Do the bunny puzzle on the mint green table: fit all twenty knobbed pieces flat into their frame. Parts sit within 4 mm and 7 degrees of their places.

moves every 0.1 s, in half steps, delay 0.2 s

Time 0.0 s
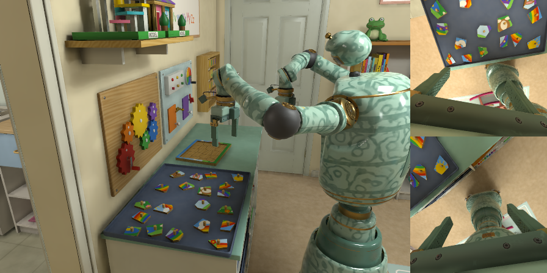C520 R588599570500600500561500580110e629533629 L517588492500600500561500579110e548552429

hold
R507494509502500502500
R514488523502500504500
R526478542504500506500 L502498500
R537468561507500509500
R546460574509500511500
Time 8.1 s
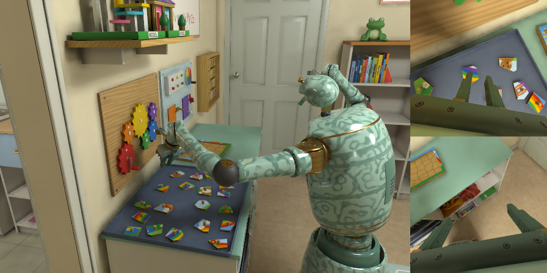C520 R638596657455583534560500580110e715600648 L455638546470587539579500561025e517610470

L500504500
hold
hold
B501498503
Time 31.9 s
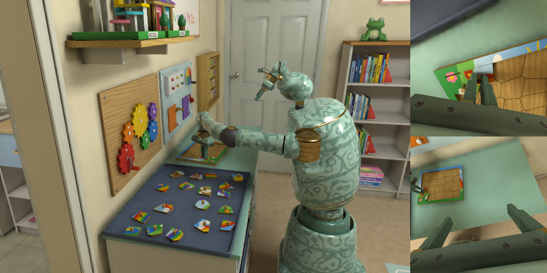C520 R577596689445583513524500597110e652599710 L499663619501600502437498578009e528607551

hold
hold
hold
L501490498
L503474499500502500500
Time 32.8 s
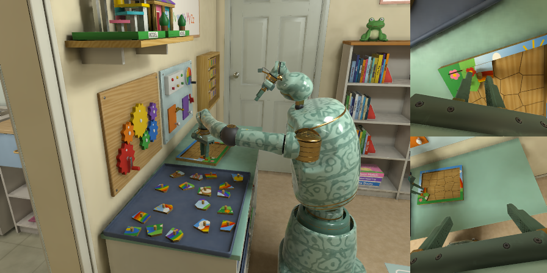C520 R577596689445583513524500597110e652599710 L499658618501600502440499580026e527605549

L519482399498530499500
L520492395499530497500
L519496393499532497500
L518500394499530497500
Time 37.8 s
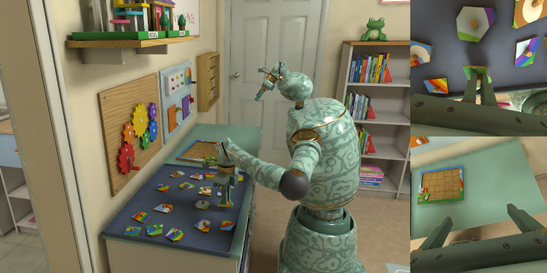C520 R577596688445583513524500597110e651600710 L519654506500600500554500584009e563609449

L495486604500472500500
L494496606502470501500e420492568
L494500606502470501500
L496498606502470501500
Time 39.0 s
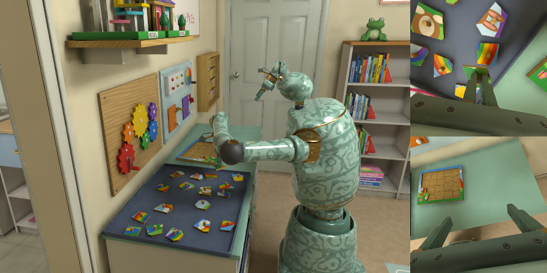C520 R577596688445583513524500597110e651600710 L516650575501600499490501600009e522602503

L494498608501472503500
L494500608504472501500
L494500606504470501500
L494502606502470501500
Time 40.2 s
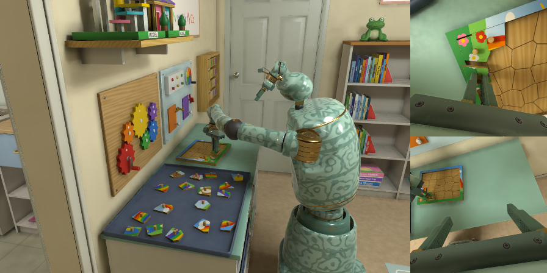C520 R577596689445583513524500597110e651600710 L514658630501600500437501578009e532602559

hold
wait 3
L498498499
hold
hold
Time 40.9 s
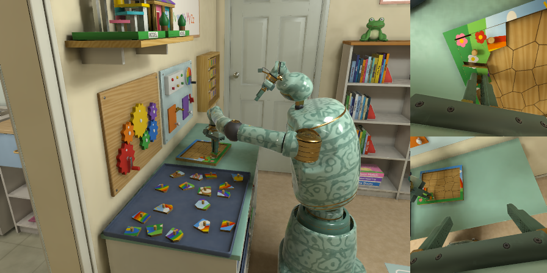C520 R577596689445583513524500597110e651600710 L514659629501600500437500578009e532603559

hold
L501504498501500498500
L499508497501498496500
L498510499
L502510501
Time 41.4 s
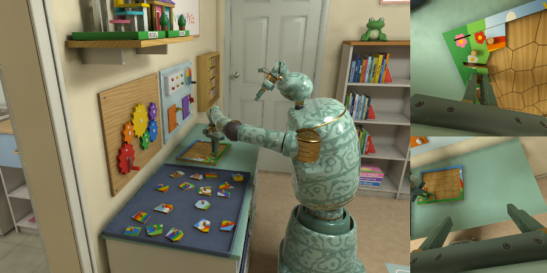C520 R577596689445583513524500597110e651600710 L514659629501600500437501578009e532603559

L503510497
L502510494
L502508494
L501506496
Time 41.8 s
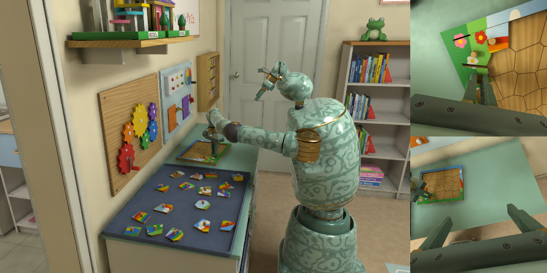C520 R577596689445583513524500597110e651600710 L514662629502600501437501577009e531605558

hold
hold
L503502499501500498517
hold
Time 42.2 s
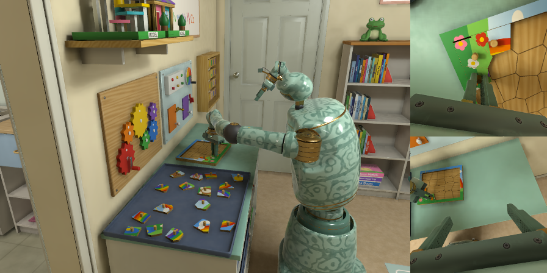C520 R577596689445583513524500597110e651600710 L514663628502600501437501577009e531605557

hold
hold
L500496500
L501480498500502500500
L504462493499506502500
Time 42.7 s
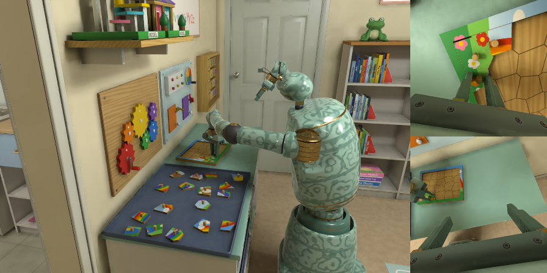C520 R577596689445583513524500597110e651600710 L514663628503600501437501577026e531606557

L513450468499516502500
L525448443500524500500
L534460418500526500500e466480413
L540476406498526499500
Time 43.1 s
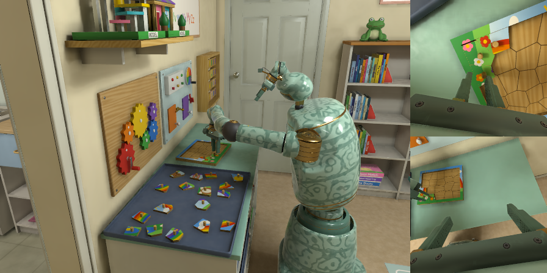C520 R577596689445583513524500597110e651600710 L516653622502600501446500584026e527599549

L544488399498528499500
L545496397498528499500
L545500397498526499500
L545500397498528499500e496508406
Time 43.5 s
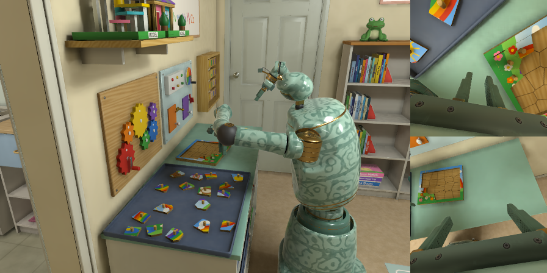C520 R577596689445583513524500597110e652599710 L525650601501600501464499593026e522597527

L545502397499528497500
L544506401497528497500
L538512411496528499500
L534516425498528499500
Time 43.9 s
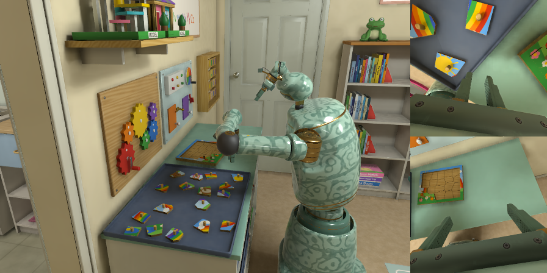C520 R577596688445583513524500597110e652600710 L533650581500600501482499598026e521599511

L524522447498524499500
L515524467498518499500e507530473
L508516484498510499500
hold
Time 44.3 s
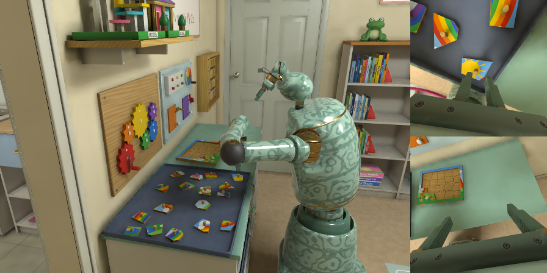C520 R577596688445583513524500597110e652600710 L539655567500600500501500600026e524602496

hold
L500498500500500500500
L500500500
L501514503
L503528503
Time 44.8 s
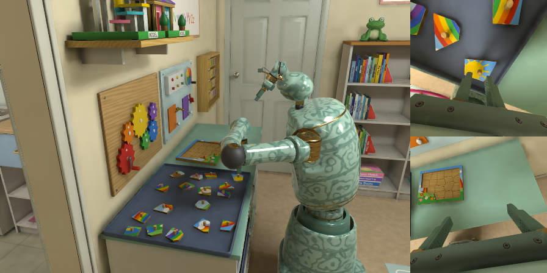C520 R577596689445583513524500597110e652599710 L539656566500600500504500600026e525605494

L501530503
L500526500
L500516500
L500508500
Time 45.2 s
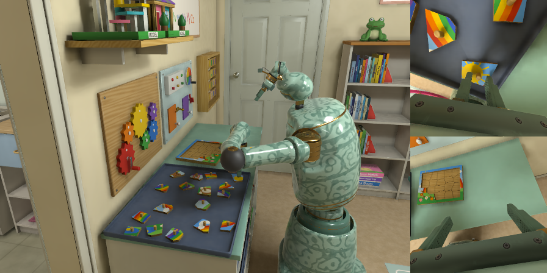C520 R577596688445583513524500597110e652599710 L539662566500600500504500600026e524610495

hold
L503500499
L503500499500500500474
hold
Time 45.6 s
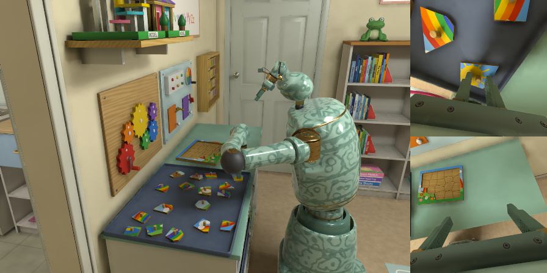C520 R577596689445583513524500597110e652599710 L539663566500600500504500600026e524610495

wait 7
L502500501
hold
hold
hold
L500484500
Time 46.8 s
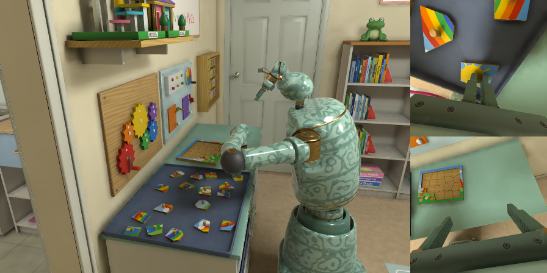C520 R577596688445583513524500597110e652599710 L540663566500600500504500600009e524610495

L500466500
L502452501
L503448499
L503456499
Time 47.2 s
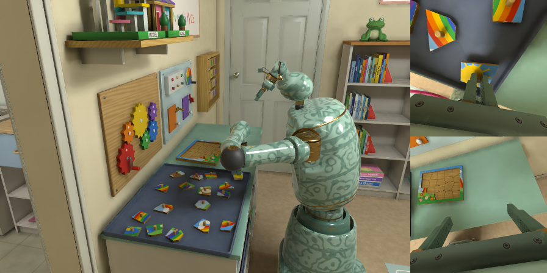C520 R577596689445583513524500597110e652599710 L540659566500600500504500600009e524607495

L500470500e500484500
L500484500
hold
hold
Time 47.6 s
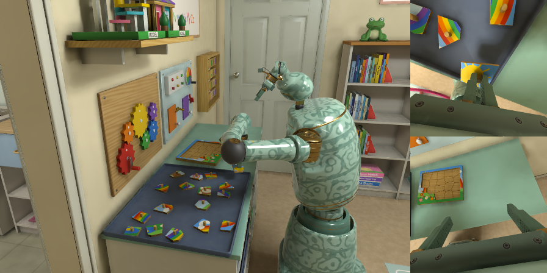C520 R577596688445583513524500597110e652600710 L540650566500600500504500600009e525600495

hold
B501499499
B505497495
B509496488
B513494482
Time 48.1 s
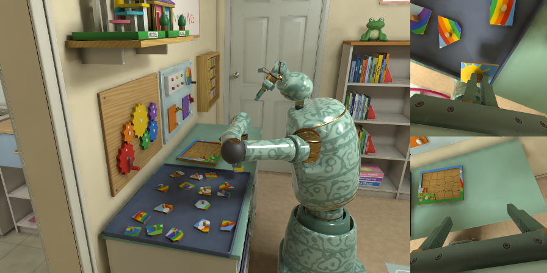C520 R577596689445583513524500597110e652600710 L540650566500600500504500600009e524600495

B517492478
B520490474
B521489472
B522489471
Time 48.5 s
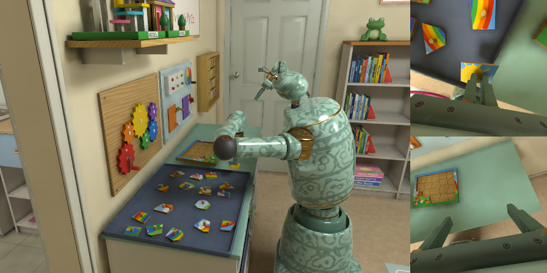C520 R579596697446583517530500595110e655600715 L534650578500600500510500600009e513600510

B521490472
B519491475
B516492479
B512493483
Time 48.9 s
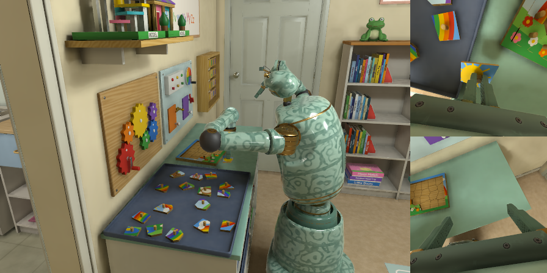C520 R582596710448583521538500593110e660600721 L527650595500600499519500598009e501600529

B508496489
B504498495
hold
hold
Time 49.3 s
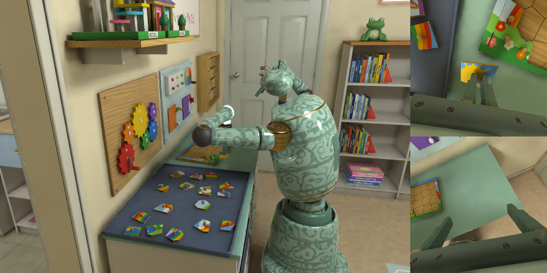C520 R585596717449583523542500591110e662600724 L525650604500600499523501597009e496600537

hold
hold
L496488501
L489478507500502500500
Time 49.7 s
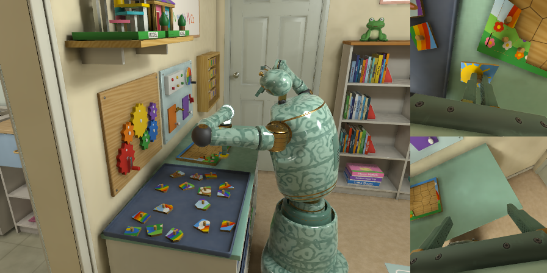C520 R585596717449583524542500591110e662600724 L525650604500600500523500597009e496600537

L465482520500506500500
L439494534500510500500
L424500545500512500500
L417500548500512502500e496522534
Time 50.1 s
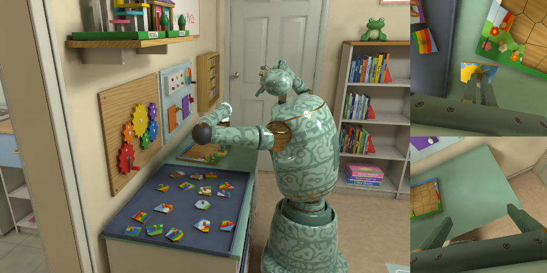C520 R585596717449583524542500591110e662600724 L519647607501600499526500597009e496599539

L415500547502512502500e497524538
L413500549502512502500e499520542
L413500549501510504500e502520549
L413504549501510504500
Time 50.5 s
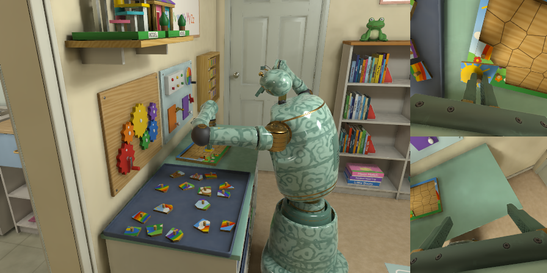C520 R585596717449583524542500591110e662600724 L501647618501600499535500594009e496604547

L417512546500512502500
L426522541500512502500
L443530533502512502500
L463536521502510502500
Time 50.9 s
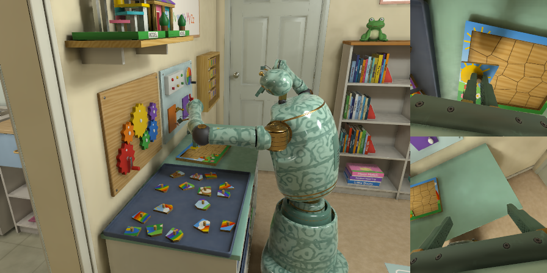C520 R585596717449583524542500591110e663599723 L483649629501600499542500591009e497608560

L481534510501506504500
L496528503
L502514500
hold
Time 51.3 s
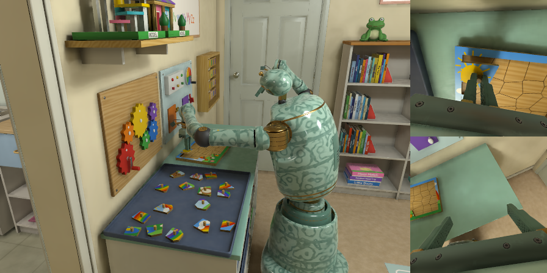C520 R585596717449583524542500591110e663599723 L476656633500600500548500588009e498612564

hold
L496506499
L492514499500502500500
L494514497
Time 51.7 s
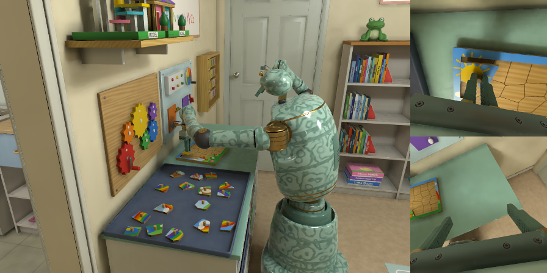C520 R585596717449583524542500591110e663599723 L476658633499600500548500588009e498614564

L498512498
L498510498
L498508498
L498506500
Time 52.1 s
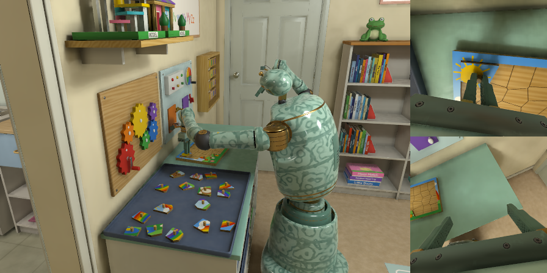C520 R585596717449583524542500591110e663599723 L474661632499600500548500587009e498616564

L498506500
hold
hold
hold
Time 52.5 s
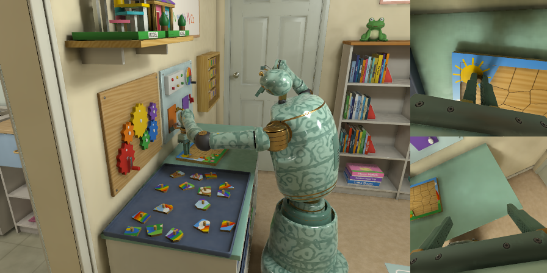C520 R585596717449583524542500591110e663599723 L474663632500600500548500588009e499617564

L500502498500500500517
hold
hold
hold
L502488500
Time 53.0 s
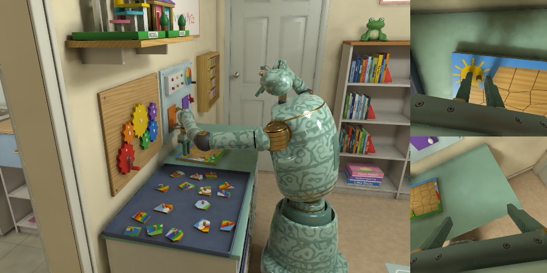C520 R585596717449583524542500591110e663599723 L474663632500600500548500588026e498617564

L500472498
L498456482500502500500
L494446451
L492454422500502500500e487482428
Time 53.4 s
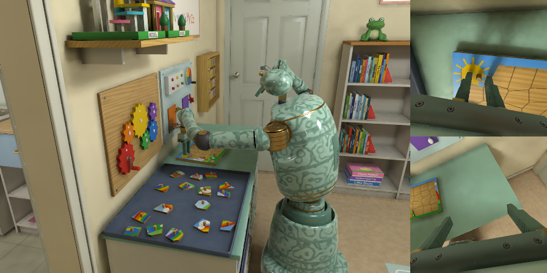C520 R585596717449583524542500591110e663599723 L474660632500600500548500588026e498615564

L491470402500504498500e489494412
L490484392498504498500e495498402
L488494390498504500500e503500402
L488498390e510504405
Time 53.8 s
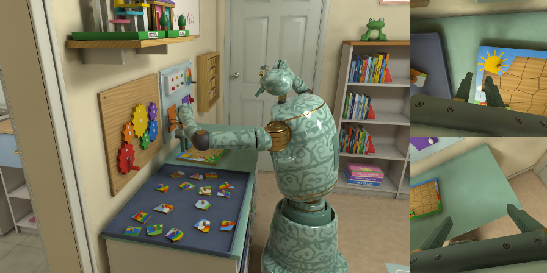C520 R585596717449583523542500591110e662600724 L471651614500600501551500586026e496611543

L488498388498504498500
L488500388
L488500390500504498500
L490500388
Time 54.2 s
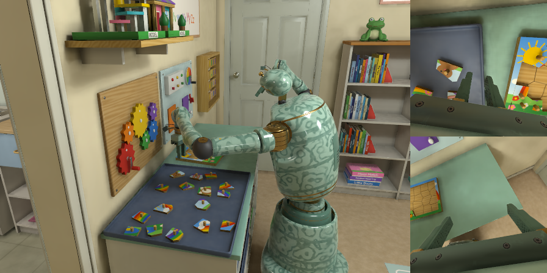C520 R585596717449583523542500591110e662600724 L468650590500600500553500585026e499612523

L490500390498504500500
L488498390
L488498390498502498500
L490498392498504498500
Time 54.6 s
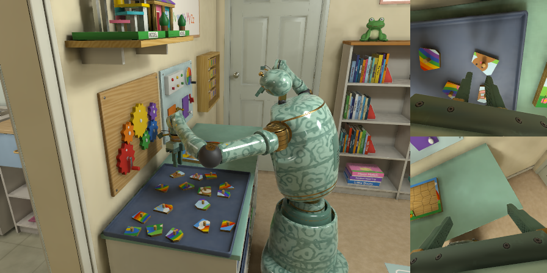C520 R585596717449583523542500591110e662600724 L465650565500600500555500583026e507612505

L490500392498504500500
L488498392500504500500
L488498390
L488500392498502500500
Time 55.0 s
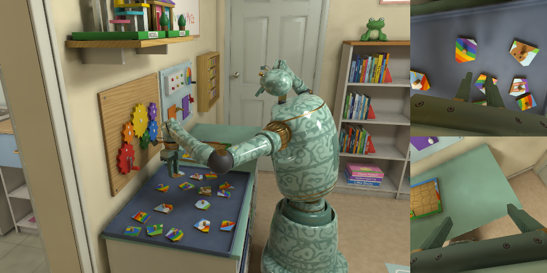C520 R585596717449583523542500591110e662600724 L462650541500600500558500582026e517611492

L490504392498504500500
L491506400
L491512414500502500500
L492518434500504500500
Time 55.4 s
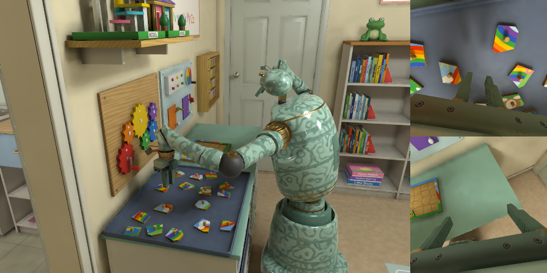C520 R585596717449583523542500591110e662600724 L460651517501600500560500580026e524609485

L496522455
L497518473498502502500
L499508490
hold
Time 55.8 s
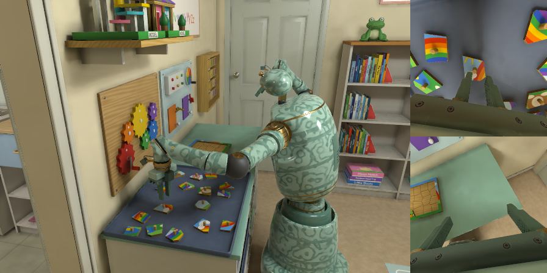C520 R585596717449583524542500591110e662600724 L458655504501600500561499579026e527609483

hold
L498514502
L496530501
L496532501
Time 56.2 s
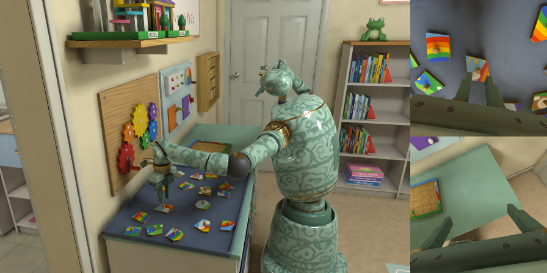C520 R585596717449583524542500591110e662600724 L458656504500600500562500579026e527610483

L498526500
L502518500
L502508500
L500502500
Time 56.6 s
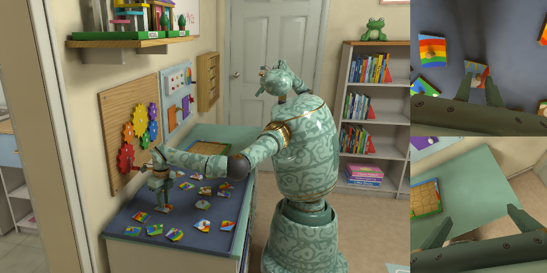C520 R585596717449583524542500591110e662600724 L457663504500600500562500579026e527611483

hold
hold
L502498500500500500474
hold
hold
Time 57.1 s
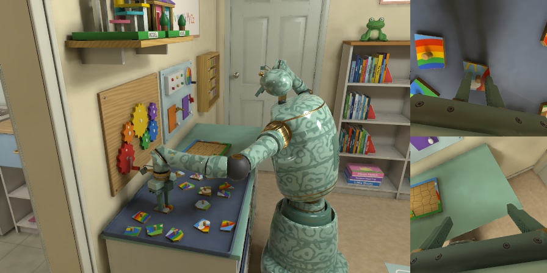C520 R585596717449583524542500591110e662600724 L457664504500600500562500579026e527611483

hold
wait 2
L500480500
L501460508
L508448533
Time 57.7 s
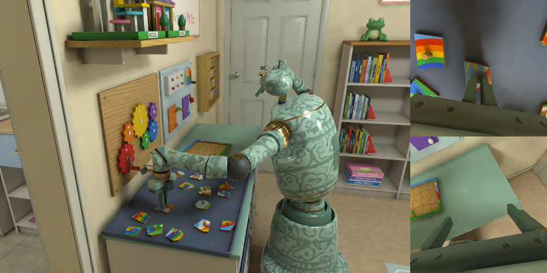C520 R585596717449583524542500591110e662600724 L457663504500600499562500579009e527611483

L514448562500498500500
L519460585
L523476600
L525488606
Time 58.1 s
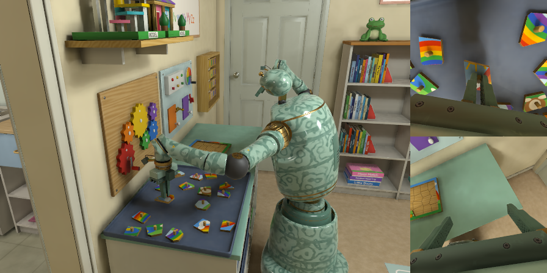C520 R585596717449583524542500591110e662600724 L459653511500600499561501579009e526610484

L524496608
L524500610
L524500608
L525500606502498500500
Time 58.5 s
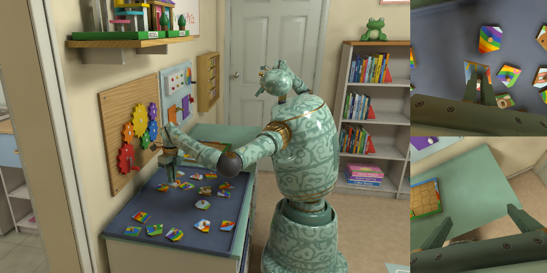C520 R585596717449583524542500591110e662600724 L464650534500600499561501579009e519611490

L524500608
L524500608
L524500608
L524498608
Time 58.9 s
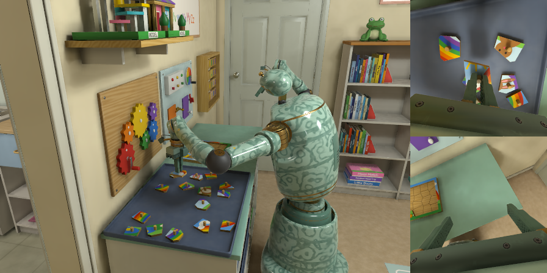C520 R585596717449583524542500591110e662600724 L470650561500600499560500580009e508612504

L525498606
L525498606500498500500
L524500608e473502587
L524500608e478504592
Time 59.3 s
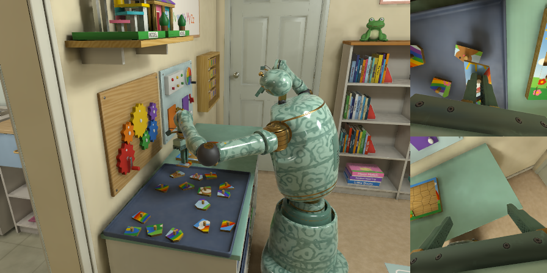C520 R585596717449583524542500591110e662600724 L475650582500600499560500580009e501612516

L525500606502500502500e484500593
L523502604e490500591
L521510600
L517518583502498500500
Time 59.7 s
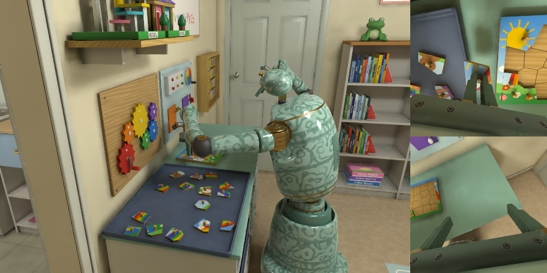C520 R585596717449583524542500591110e662599724 L481650606500600499559501580009e496611537

L514524562
L508528533
L503528510
L500516500
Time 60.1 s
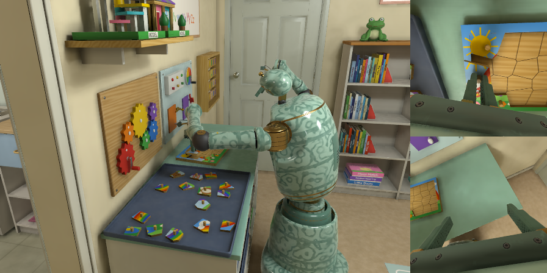C520 R585596717449583524542500591110e662600724 L485654625500600499558501581009e496613554

L500506498
hold
hold
L498502498
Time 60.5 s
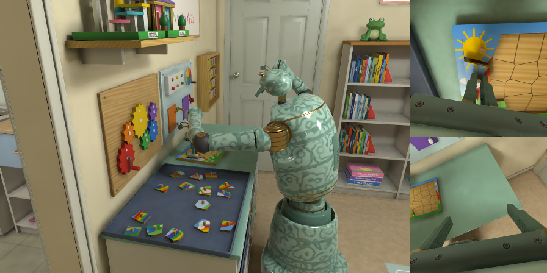C520 R585596717449583524542500591110e662600724 L485658626500600499559500581009e497615555

L496506499
L498508500
L500510500
L500510498
